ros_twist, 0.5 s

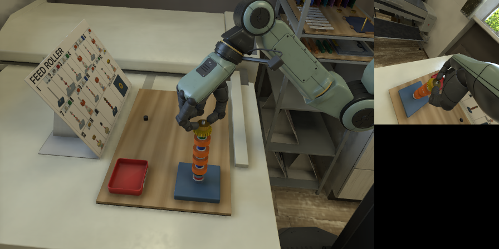R 580 0 219, -1 0 -100, 90 43 -1, 12, tips 22 33 128, 24 76 130, 8 53 85, -13 49 75. Base. Camera 659 532 663, -7 -77 -64, -100 6 3

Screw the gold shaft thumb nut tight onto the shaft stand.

twist: {linear: {x: -0.005, y: -0.002, z: 0.000}, angular: {x: 0.00, y: -0.01, z: -1.53}}
gripper: {position: 0.000}
thumb: {thumb_x: 0.000, thumb_y: 0.000, thumb_z: 0.000}
index: {index_x: 0.000, index_y: 0.000, index_z: 0.000}
middle: {middle_x: 0.000, middle_y: 0.000, middle_z: -0.011}
ring: {ring_x: 0.000, ring_y: 0.002, ring_z: -0.008}
cmd_vel: {linear: {x: 0.000, y: 0.000}, angular: {z: 0.000}}
